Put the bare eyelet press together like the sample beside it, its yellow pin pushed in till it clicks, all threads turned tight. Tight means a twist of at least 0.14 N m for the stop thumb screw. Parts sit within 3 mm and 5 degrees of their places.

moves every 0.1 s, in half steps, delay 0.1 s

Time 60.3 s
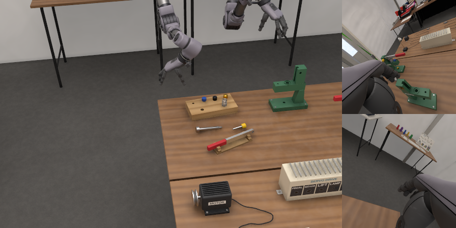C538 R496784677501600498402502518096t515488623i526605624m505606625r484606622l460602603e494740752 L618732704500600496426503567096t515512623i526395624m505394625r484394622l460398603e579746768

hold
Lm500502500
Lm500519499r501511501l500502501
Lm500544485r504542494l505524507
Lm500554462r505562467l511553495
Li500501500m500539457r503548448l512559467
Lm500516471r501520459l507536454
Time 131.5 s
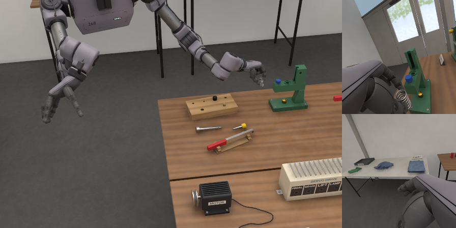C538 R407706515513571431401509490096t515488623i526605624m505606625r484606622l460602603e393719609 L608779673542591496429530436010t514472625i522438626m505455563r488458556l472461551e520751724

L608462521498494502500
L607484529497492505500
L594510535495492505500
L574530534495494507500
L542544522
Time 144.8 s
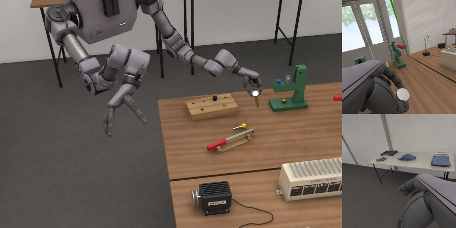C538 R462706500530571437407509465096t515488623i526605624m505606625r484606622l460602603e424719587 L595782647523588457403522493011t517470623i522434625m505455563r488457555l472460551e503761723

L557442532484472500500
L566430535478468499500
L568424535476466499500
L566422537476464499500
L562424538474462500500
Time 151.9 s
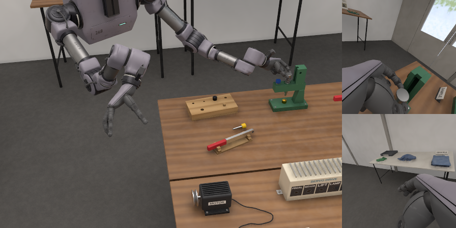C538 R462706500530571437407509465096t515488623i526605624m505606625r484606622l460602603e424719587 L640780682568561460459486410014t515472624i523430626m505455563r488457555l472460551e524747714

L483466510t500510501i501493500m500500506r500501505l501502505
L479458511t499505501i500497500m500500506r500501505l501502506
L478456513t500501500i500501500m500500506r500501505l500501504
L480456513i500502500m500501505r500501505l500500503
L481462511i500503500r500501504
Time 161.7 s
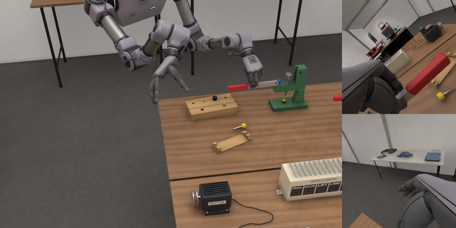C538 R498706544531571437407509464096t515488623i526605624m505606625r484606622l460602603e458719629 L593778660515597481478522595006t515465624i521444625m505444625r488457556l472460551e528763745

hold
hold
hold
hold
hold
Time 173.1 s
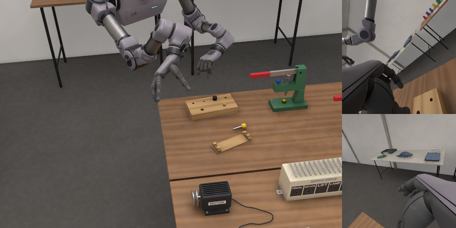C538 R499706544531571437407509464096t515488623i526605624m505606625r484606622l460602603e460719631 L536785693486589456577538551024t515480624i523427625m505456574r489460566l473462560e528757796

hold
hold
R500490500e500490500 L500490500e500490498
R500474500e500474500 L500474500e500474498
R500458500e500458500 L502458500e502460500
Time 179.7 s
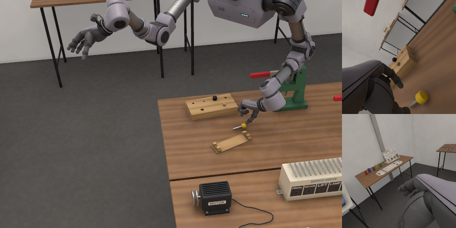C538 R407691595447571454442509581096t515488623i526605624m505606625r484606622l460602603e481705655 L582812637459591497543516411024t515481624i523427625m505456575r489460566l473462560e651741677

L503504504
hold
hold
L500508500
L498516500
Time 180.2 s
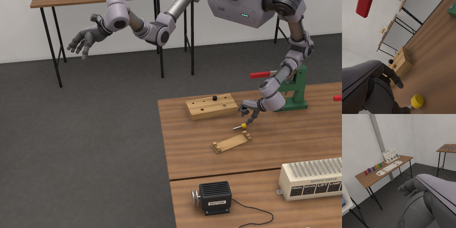C538 R407691595447571454442509581096t515488623i526605624m505606625r484606622l460602603e481705655 L583814639460592497542515410024t515481624i523427625m505456575r489460566l473462560e650741678

L498524498
L498526498500498500500t500498500i500501500
L500528498t500494500i500505500
L500528500
L498526500t500495500i500505500
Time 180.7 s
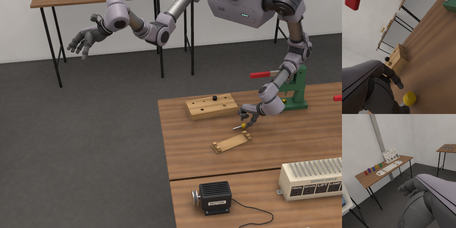C538 R407691595447571454442509581096t515488623i526605624m505606625r484606622l460602603e481705655 L583821639460592496542515411019t515477624i523430626m505456575r489460566l473462560e648742677

L498520500t500496500i500505500
L500514500t500496500i500505500
L502510500t500496500i500505500
Lt500496500i500501500
Lt501486496i499515495m500500498r500500499l500500499
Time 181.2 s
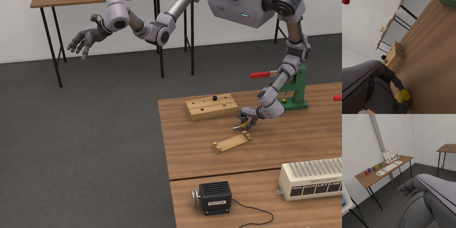C538 R407691595447571454442509581096t515488623i526605624m505606625r484606622l460602603e481705655 L583825639460592496542515411011t515472625i522435626m505456575r489460566l473462560e646743675

Lt503471488i497530486m500500497r500500497l500500497
Lt506460479i497540476m500500497
L500498500m500500497r500500497l500500497
L500490500t510461480i497541475m500500497r500500497
L498480500502498502500m500500497l500500498
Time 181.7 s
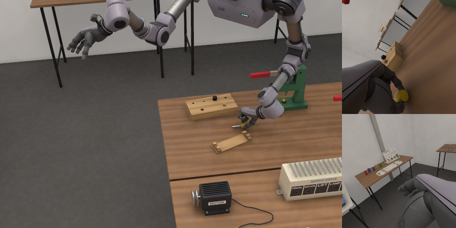C538 R407691595447571454442509581096t515488623i526605624m505606625r484606622l460602603e481705655 L583825639460592496542515411005t509466623i522437625m505456570r489460562l473462556e646743675

L487456496505496505500t514463481m500500497r500500497l500500498
L472430490509492509500
L458404486516490514500m500500497r500499497l500499498
L450392489521492517500
L446380492525494519500t514462480m500500497r500499498l500499498
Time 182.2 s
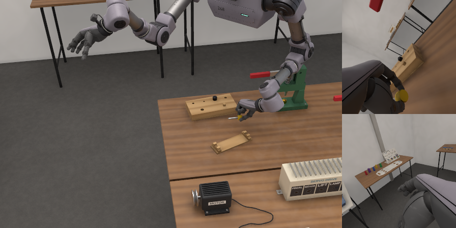C538 R407691595447571454442509581096t515488623i526605624m505606625r484606622l460602603e481705655 L576807637453589502546526415005t509467623i522437625m505456566r488459558l473462553e650742675

L446380492527496520500
L448380489529498522500
L454384488529500522500m500499499r500499499l500499499
L460392490527502520500
L466404491527504518500
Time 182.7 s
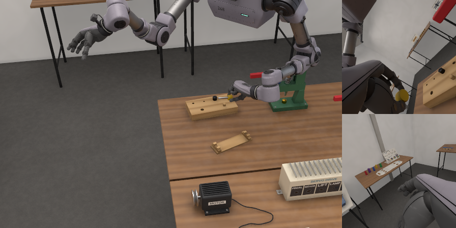C538 R407691595447571454442509581096t515488623i526605624m505606625r484606622l460602603e481705655 L563776635439577520541553425006t511467623i522437625m505456563r488458556l472461551e655743664

L477428491522504513500
L485452492516504510500t513462479i497542474r500499500l500499500
L493476495
L498492498
hold
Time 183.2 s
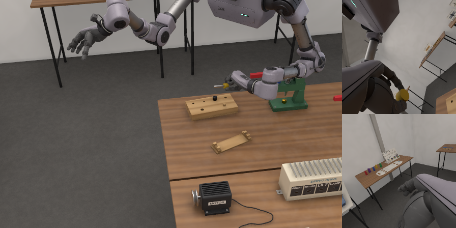C538 R407691595447571454442509581096t515488623i526605624m505606625r484606622l460602603e481705655 L558761634434567532534566432007t514468623i522436625m505455563r488457556l472459551e657744652

hold
hold
B496499505
B489498513
B481498523
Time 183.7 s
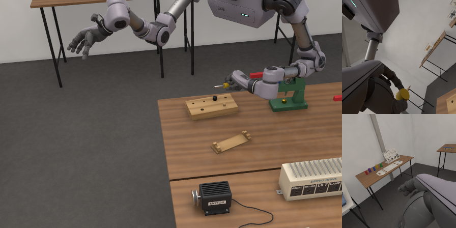C538 R408691594447571453441509580096t515488623i526605624m505606625r484606622l460602603e481705655 L559761635433567532534566433007t515467623i522436625m505455563r488457556l472459551e657744653

B473497532
B466495541
B459493548
B453492556
B447491563
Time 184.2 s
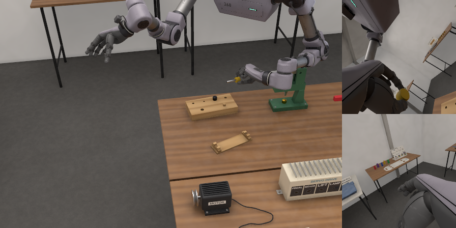C538 R432691586454571447430509571096t515488623i526605624m505606625r484606622l460602603e494705656 L575761648429567522543566438007t515467623i522436625m505455563r488457556l472459551e669744676

B443491569
B439489574
B436488578
B434488580
Lt509462480 B430487583
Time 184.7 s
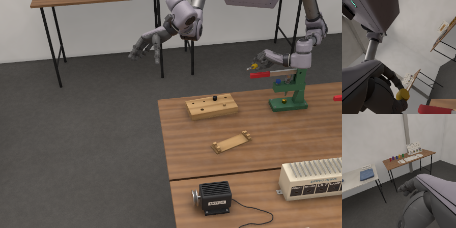C538 R478691580470571436414509550096t515488623i526605624m505606625r484606622l460602603e518704663 L600761677426567502558566452007t515467623i522436625m505455563r488457556l472459551e682744728

B431487582
B432487582
B433487582
B434488579
B437489576
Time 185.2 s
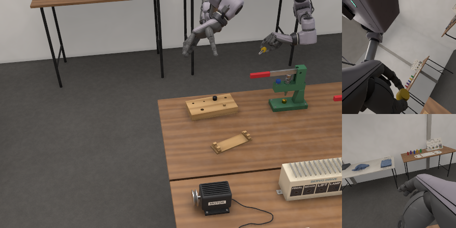C538 R530691589491571431403509522096t515488623i526605624m505606625r484606622l460602603e544704680 L617761718429567480570566472007t515468623i522436625m505455563r488457556l472459551e680744791

B442490570
B447491564
B453492557
B459493549
B465494542
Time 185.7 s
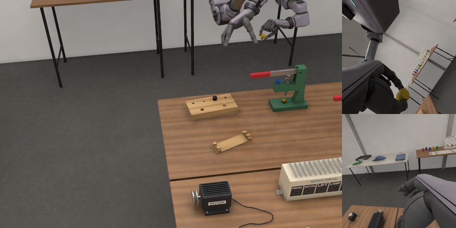C538 R568691606508571430400509498096t515488623i526605624m505606625r484606622l460602603e560704699 L621761753436567463575566490007t515468623i522436625m505455563r488457556l472459551e664744841

B472496533
B480498525
B488499515
hold
hold
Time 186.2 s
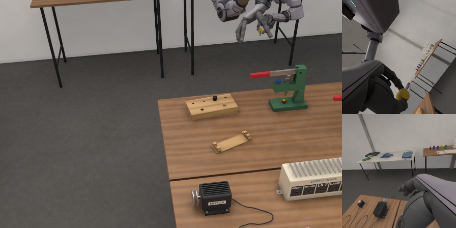C538 R582691616515571431401509488096t515488623i526605624m505606625r484606622l460602603e565705709 L620761767440567457575566497007t516468623i522436625m505455563r488457556l472459551e653744862

hold
hold
hold
hold
L510504482500496500500
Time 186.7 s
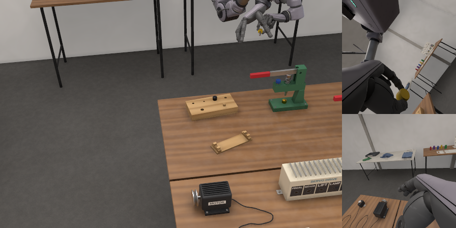C538 R581691615515571431401509488096t515488623i526605624m505606625r484606622l460602603e565705709 L620761766439567457575566497007t515468623i522436625m505455563r488457556l472459551e653744862

L521510463500492500500
L535518436500488500500
L545522419500486498500
L553524404502482498500
L558526397502480498500
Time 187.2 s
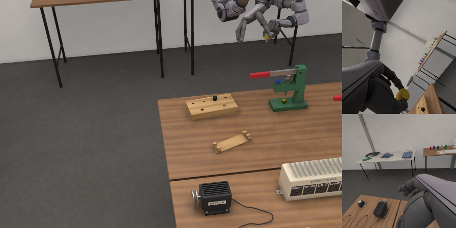C538 R581691616515571431401509488096t515488623i526605624m505606625r484606622l460602603e565705709 L629765752444568452576565504007t516468623i522436625m505455563r488457556l472459551e654748852

L560526396502478498500
L561524400502478498500
L564524398502478498500
L561520400502480498500
L551516408502482498500
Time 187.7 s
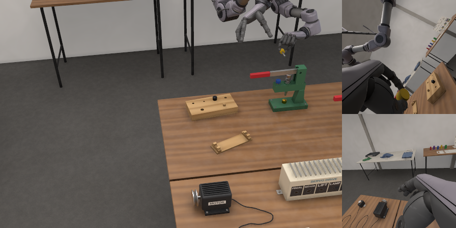C538 R581691616515571431401509488096t515488623i526605624m505606625r484606622l460602603e565705709 L645772724454569444574565519007t516468623i522436625m505455563r488457556l472459551e657752830

L537512422500486498500
L520508445
L509506464
L502504484
Lt508463481i497543473
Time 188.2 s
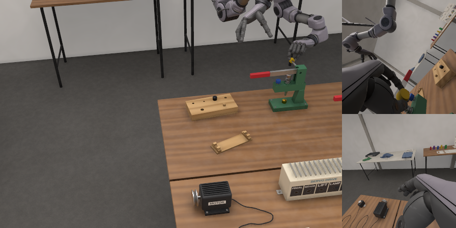C538 R581691615515571431401509488096t515488623i526605624m505606625r484606622l460602603e565705709 L652775708459569441573564525007t516468623i522436625m505455563r488457556l472459551e659751814

hold
hold
L502498500
L501498496502500500500
L503500492504502499500
L503500490504502501500
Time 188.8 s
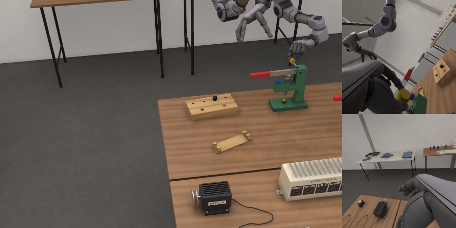C538 R581691616515571431401509488096t515488623i526605624m505606625r484606622l460602603e565705709 L652775708459570441573564525007t515468623i522436625m505455563r488457556l472459551e659751813

L503500490
L503498492502502500500
L503500492504502499500
L503500490
L501498490502502502500
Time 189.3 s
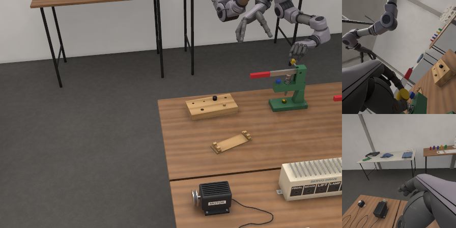C538 R581691616515571431401509488096t515488623i526605624m505606625r484606622l460602603e565705709 L653775705458572444573563526007t515468623i522436625m505455563r488457556l472459551e660750809

L501498492
L501500492502500500500
L501500492
L501500490
L503500490
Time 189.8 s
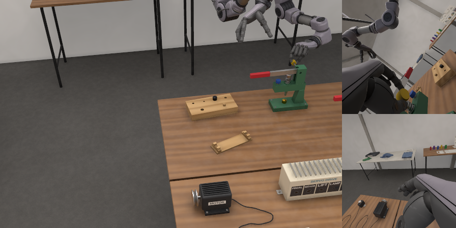C538 R581691616515571431401509488096t515488623i526605624m505606625r484606622l460602603e565705709 L653775703457572446573563526007t515468623i522436625m505455563r488457556l472459551e660749805

L503500492
L501500494
L501500492
L501500492
L503500492
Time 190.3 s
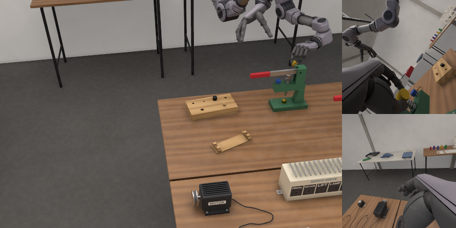C538 R581691616515571431401509488096t515488623i526605624m505606625r484606622l460602603e565705709 L654775700457572446573563526007t515468623i522436625m505455563r488457556l472459551e660748803

L501500492
L501500490
L503500490
L503500490
L502498488
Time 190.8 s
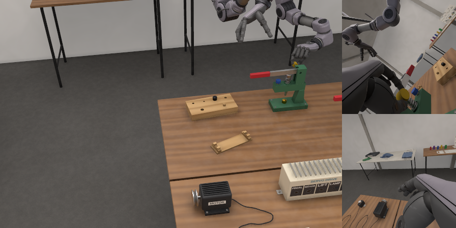C538 R581691616515571431401509488096t515488623i526605624m505606625r484606622l460602603e565705709 L654775698457572446573563526007t515468623i522436625m505455563r488457556l472459551e660748800

L504498485
L504498483
L502500486
hold
hold
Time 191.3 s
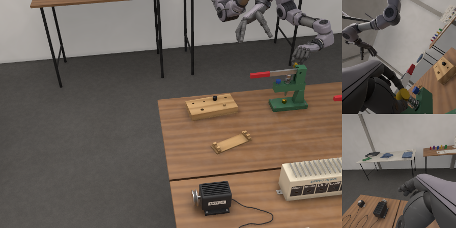C538 R581691616515571431401509488096t515488623i526605624m505606625r484606622l460602603e565705709 L654775697457572446573563526007t515467623i522436625m505455563r488457556l472459551e660747798

hold
L503498493t504480493i498524490
L503498495t499500500i500501500
L502498498t500500499i500499500
L502500500t500500499i500499500
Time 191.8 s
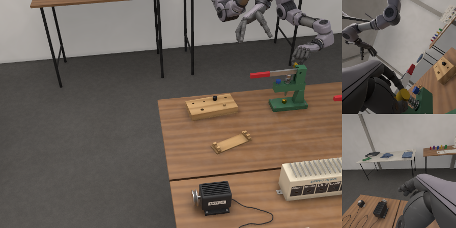C538 R581691616515571431401509488096t515488623i526605624m505606625r484606622l460602603e565705709 L654775696457572446573563526009t515469624i522435626m505455563r488457556l472459551e660747798

hold
L500500502t501500500i500499500
L499500510t500504500i500496499m500500501
L499500518t500511501i501491500m500501505r500502504l500502504
L498502527i501493500m500502507r500501505l500501504
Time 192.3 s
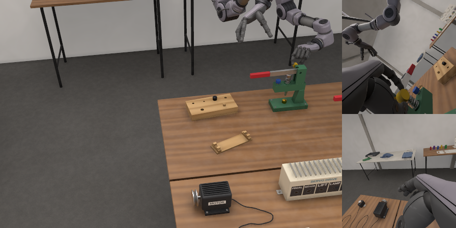C538 R581691615515571431401509488096t515488623i526605624m505606625r484606622l460602603e565705709 L654775698457572446573563527014t515473623i522431625m505455564r488457556l472460551e660747799

L500502528t500506501i500497501m500501507r500501505l500501504
L509508519t500501500i500501500m500500506r500501505l500501504
L520512509i500502500r500501504l500501504
L521512503r500501504l500501503
L518510501m500500501
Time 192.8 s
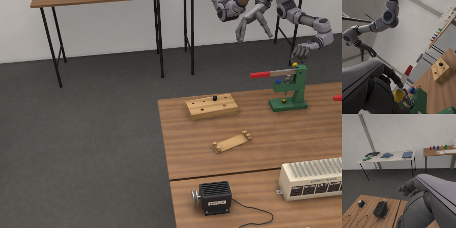C538 R581691615515571431401509488096t515488623i526605624m505606625r484606622l460602603e565705709 L657777703457572446573563527023t515480624i523427626m505457573r489459564l473462558e662748805

L510506501
hold
L500500500
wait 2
L502500498
L501502494
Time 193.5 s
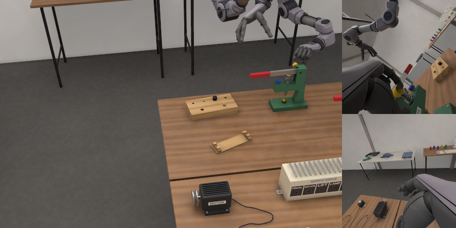C538 R581691616515571431401509488096t515488623i526605624m505606625r484606622l460602603e565705709 L659778703457572446573563527023t515480624i523427626m505457574r489460566l473462559e664748804

L501502490
L501500490
L502500488
L503500481
L503498479
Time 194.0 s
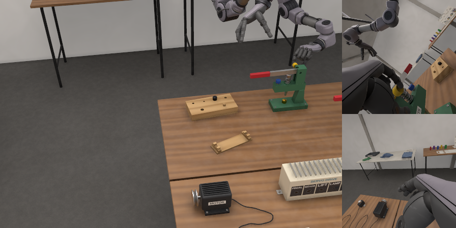C538 R581692616515571431401509488096t515488623i526605624m505606625r484606622l460602603e565705709 L659778702457572446573563526023t515480624i523427625m505457574r489460566l473462559e664747802

L505498475i500501500
L504498471
L505496467
L505496465i500501501
L504496471
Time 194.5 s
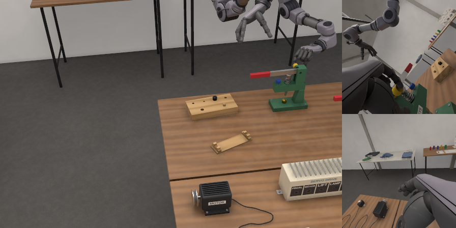C538 R581692616515571431401509488096t515488623i526605624m505606625r484606622l460602603e565705709 L659778699456572447573563525022t515480624i523428625m505457574r489460566l473462559e664746799

L503498477
L505498477
L505498475
L503498475
L503498477
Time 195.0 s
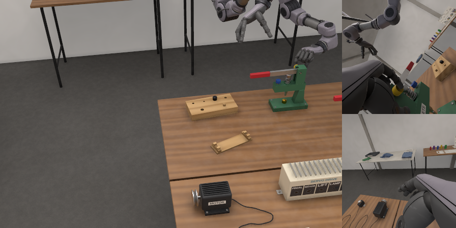C538 R581692616515571431401509488096t515488623i526605624m505606625r484606622l460602603e565705709 L659778696456572447573563525022t515480624i523428626m505457574r489460566l473462559e665745796

hold
Li500499500
hold
L503498479
L502498486
L501498496i500500501
L500498512
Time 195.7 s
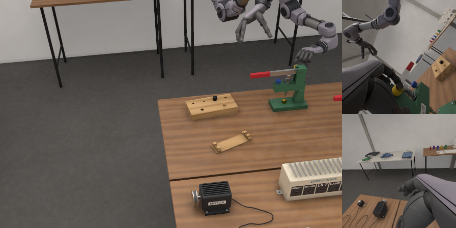C538 R581692616515571431401509488096t515488623i526605624m505606625r484606622l460602603e565705709 L659778696456572447573563525023t515480624i523427625m505457574r489460566l473462559e665745795

L499496535
L499482567500496500500
L501464589
L494446588
L488440570
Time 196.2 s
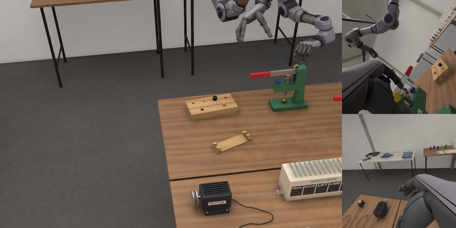C538 R581691615515571431401509488096t515488623i526605624m505606625r484606622l460602603e565705709 L659774709458572445573563527023t515480624i523427626m505457574r489460566l473462559e665749812

L485450551
L487466536500502502500
L493482519
hold
hold
